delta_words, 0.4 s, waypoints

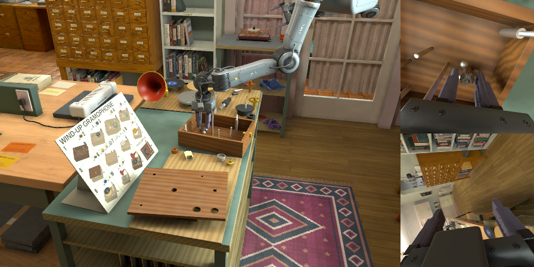R 449 408 2148, -63 47 62, 39 88 -28, 94. L 10 729 1392, 0 100 0, -95 0 32, 33. Base. Camera 798, 0 49 87, 100 1 0

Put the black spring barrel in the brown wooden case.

R up 1 L up 6 near 1 tipaway 0 B500500500
